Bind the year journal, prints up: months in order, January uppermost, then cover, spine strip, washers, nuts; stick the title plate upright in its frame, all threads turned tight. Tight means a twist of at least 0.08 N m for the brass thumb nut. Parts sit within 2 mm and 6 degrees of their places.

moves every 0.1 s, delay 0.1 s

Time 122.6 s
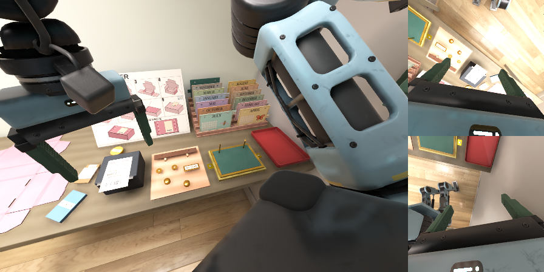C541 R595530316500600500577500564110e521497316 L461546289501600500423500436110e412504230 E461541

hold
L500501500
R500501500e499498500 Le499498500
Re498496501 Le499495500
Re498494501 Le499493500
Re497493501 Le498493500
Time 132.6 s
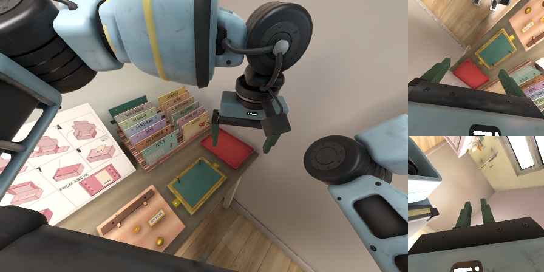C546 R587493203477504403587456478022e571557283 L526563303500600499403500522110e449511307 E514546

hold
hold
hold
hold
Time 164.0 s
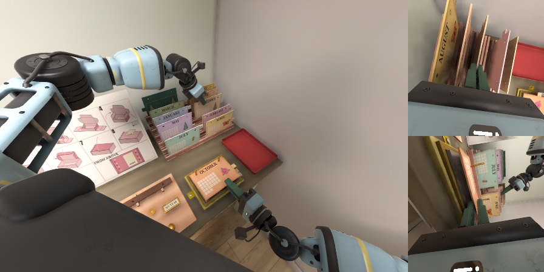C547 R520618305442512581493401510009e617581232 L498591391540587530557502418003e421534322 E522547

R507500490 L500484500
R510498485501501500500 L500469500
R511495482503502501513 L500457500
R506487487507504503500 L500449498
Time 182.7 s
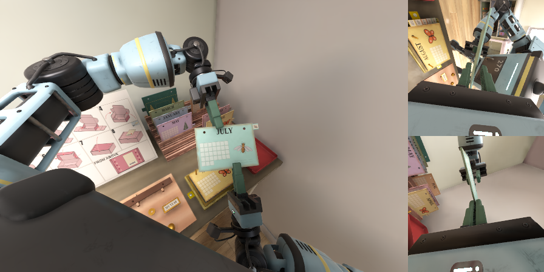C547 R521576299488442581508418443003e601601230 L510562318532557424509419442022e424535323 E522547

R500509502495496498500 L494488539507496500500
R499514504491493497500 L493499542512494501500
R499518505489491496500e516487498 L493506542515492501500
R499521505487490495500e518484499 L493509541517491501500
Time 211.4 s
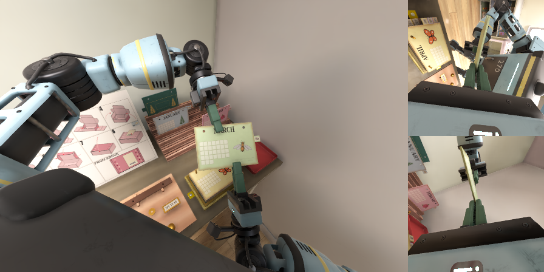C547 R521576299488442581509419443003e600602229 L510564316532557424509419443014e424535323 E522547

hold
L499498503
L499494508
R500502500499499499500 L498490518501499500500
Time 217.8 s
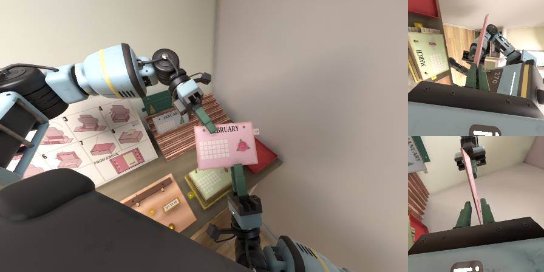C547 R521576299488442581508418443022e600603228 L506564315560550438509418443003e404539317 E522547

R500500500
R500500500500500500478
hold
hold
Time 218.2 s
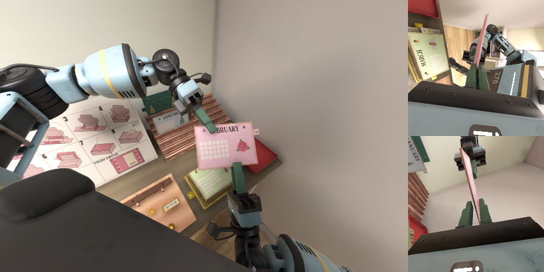C547 R521576299488442581508418443003e600603228 L506564315560550438509419443003e404539317 E522547

hold
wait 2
L500500500500500500519
hold
hold
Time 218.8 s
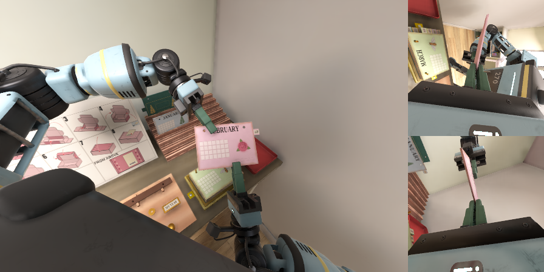C547 R521576299488442581508418443003e600603228 L506564315560550438509419443012e404539317 E522547

hold
L500498503
L499494508
R500502501499499500500 L496489518501500501500
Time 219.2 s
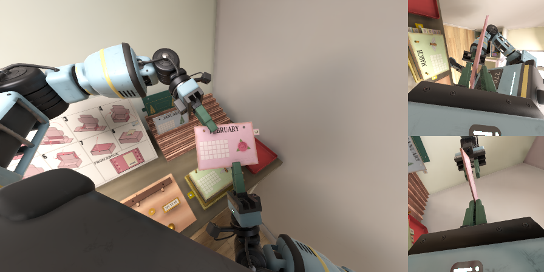C547 R521576299488442581508418443003e600603228 L506563316560550438509419443022e404539317 E522547

R500504501498498499500 L491485531503499502500
R500508502495496498500 L485490535507498505500
R500514504491493496500 L478502532511496509500
R500518504488491495500 L474510528514495511500
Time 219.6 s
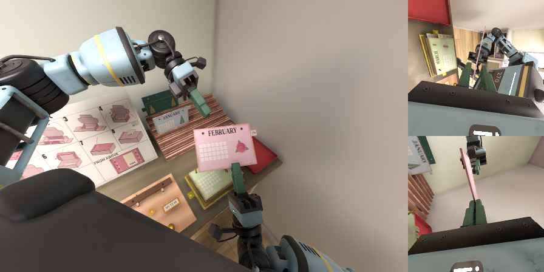C547 R520579300483447583509415448003e601602228 L501559328558558443515424437022e406535317 E522547

R500520504486490495500e519485497 L472513527515495511500e488486493
R500522505485490494500e519483498 L473513526515495511500
R500522505486490494500e517483498 L473513526515495512500
R500522504486490494500e516482498 L472512527516495512500
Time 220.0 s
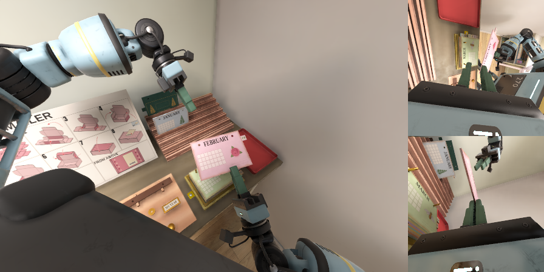C547 R520588302466467588508406468003e609596226 L489564340550578462531443424022e401530315 E522547

R500523504485490494500e515482499 L472512527516495512500
R499523504485489494500e514481501 L472512527515495512500
R500523503485489494500e513480503 L472512527515495512500
R501523502487491495500e510483503 L472511527515495511500
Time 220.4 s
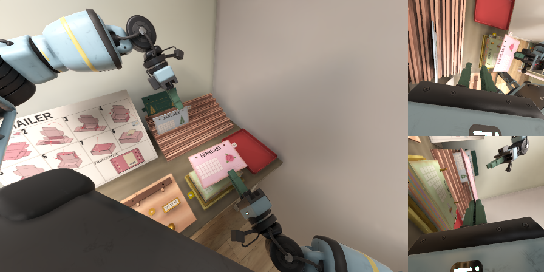C547 R520598304450490586503401490003e616588226 L476570352536592485546468417022e397527312 E522547

R500524502490493496500e505490503 L472511526515495511500
R500522502493495497500e501497501 L473514525514496511500
R500517500e499503499 L476520522512496510500
R500512500e498505498 L483522516509497507500
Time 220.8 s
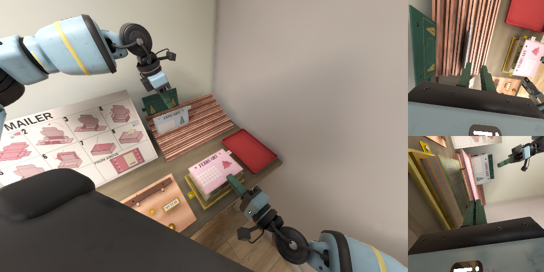C547 R520608304442504581498400503003e619583227 L464576363521598507555494416022e394526310 E522547

R500509500e498505498 L491520508505499503500
R500505500 L497513503502500501500
hold
hold
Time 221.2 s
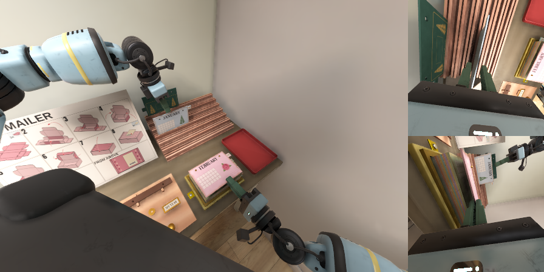C547 R520611304442504581497400503003e618585226 L461583366516598514556503417022e392528310 E522547

hold
hold
R500501500498500499500 L501509499
R500502500496500498500 L501518498
R500502501496500497500 L501522499
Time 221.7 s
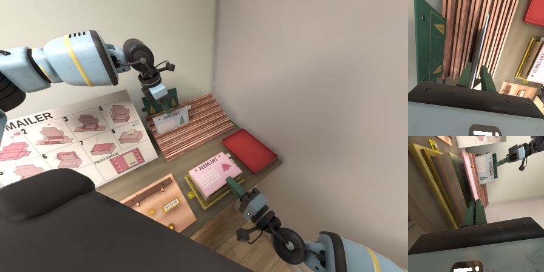C547 R520611304442506581496400505003e618585226 L461586366516598514556502417022e392528310 E522547

R500501501496500497500 L501519500
R500501500 L500512499
hold
hold
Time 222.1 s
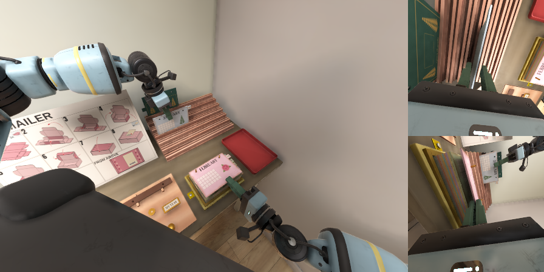C547 R520612304442512581493401510003e619582228 L461592365516598514556502417022e392531310 E522547

R500500500500500500510 L500500500500500500478
R500500500500500500507
hold
hold
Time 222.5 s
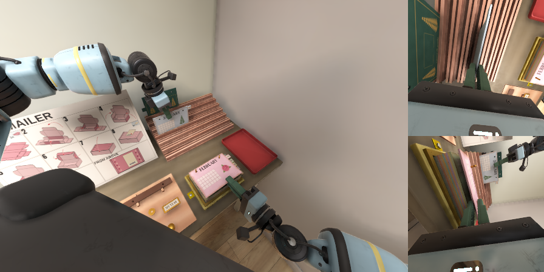C547 R520612304442512581493401510009e619582228 L461592365516598514556502417003e392531310 E522547

hold
R503500495
R507500490 L500498500
R510499485501501500500 L500493500
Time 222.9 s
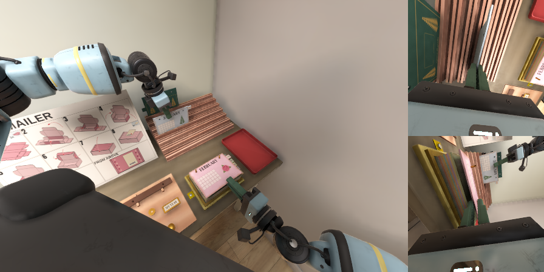C547 R522612302443512581493401510009e620582226 L461592365516598514556502417003e392531310 E522547

R510495483503502501513 L500484500
R506489488507505503500 L500470500
R501483494511507504500e495513491 L500457500
R497479497514508505500e491517496 L501450499499500500500
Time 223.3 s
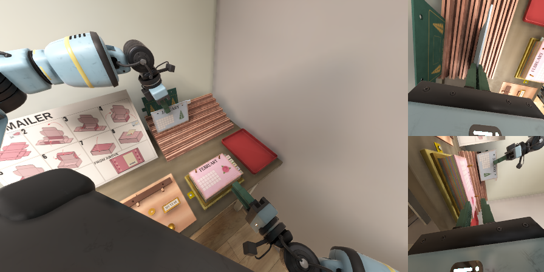C547 R524609297447505585496400503022e621583220 L461583365516598514556502417003e392529310 E522547

R497477497515509506500e488519497 L505450495497500499500
R498477497515510506500e486520498 L515463485492503497500
R497477496515510506500e484520500 L525479475487506495500
R497478496515509506500e483519502 L530494469484508495500
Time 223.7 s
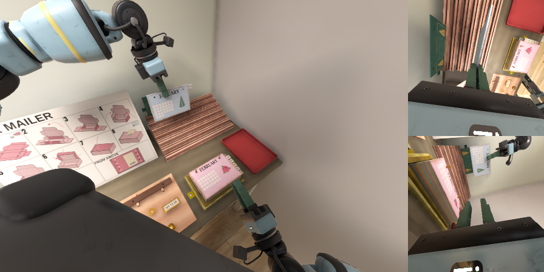C547 R523599296460481590503402481022e617591219 L466564361520598505553494416003e395522310 E522547

R498478496515509506500e483518503 L531500468483508494500
R498478496515509506500e481517504 L531502468483507494500
R498478496515509506500e480516506 L531502468483507493500
R498479495514509506500e481514507 L531502468483507493500
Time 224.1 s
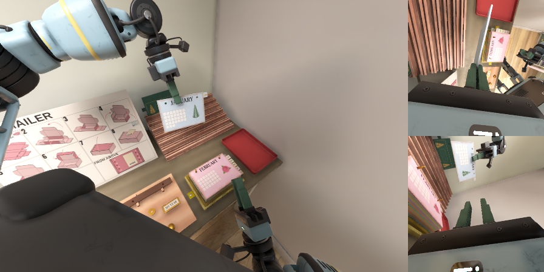C547 R522589294475458587508409459022e609599220 L479563347527594478542468415003e402523314 E522547

R498482495512508505500 L530502468483508494500
R499487497509506503500 L530501468483508494500
R499492499506504502500 L530501468483507493500
R500496499 L530501468483507493500e520512508
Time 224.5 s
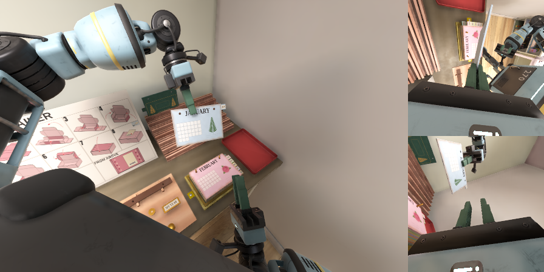C547 R522582293487443581508418444022e602604222 L493564333532582452528444422003e410527318 E522547

L529500469483507494500e522510508
L528500471484507494500
R500499501 L526500474486506494500
R498495507 L518500480489505496500
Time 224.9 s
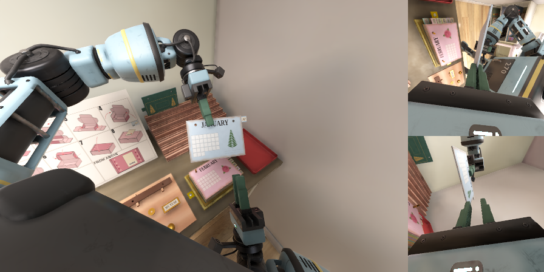C547 R522581292488442581508418443022e601604222 L506564320533564431514424436003e419532321 E522547

R497490513 L511500488493503497500
R497489516 L505499495
R498489515
R499494509
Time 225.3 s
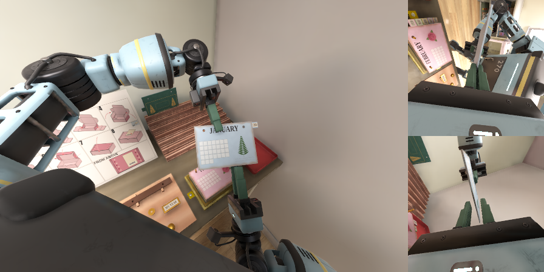C547 R521577298488442581508418443022e600604226 L510563315533557424509419443003e423535322 E522547

R500498503
hold
R500500500500500500478
hold
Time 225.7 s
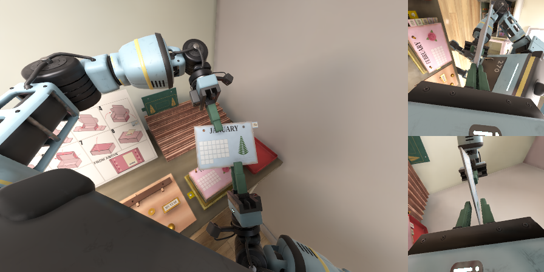C547 R521576299488442581508418443022e600603227 L510563316533557424509419443003e423535322 E522547

hold
hold
hold
hold
L500500500500500500519
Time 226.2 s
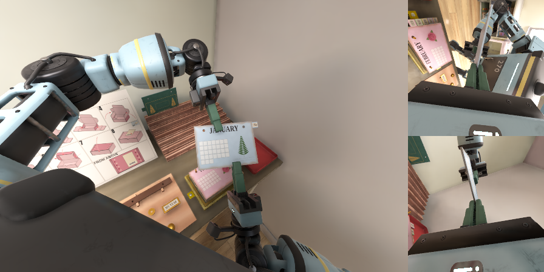C547 R521576299488442581509418443003e600603227 L510563316533557424508419442003e423535322 E522547

hold
hold
hold
L500498503
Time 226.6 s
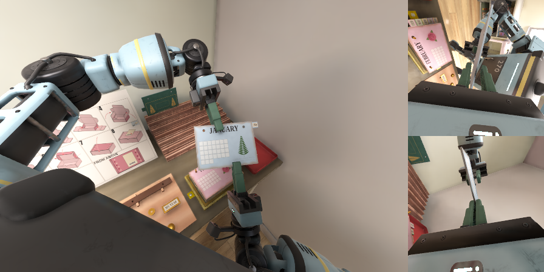C547 R521576299488442581508418443003e600603227 L510563316533557424508419442022e423535322 E522547

L499495508
R500501501499499500500 L496489518501500501500
R500504501498498499500 L492484530502499502500
R500508502495496498500 L484486536506497503500
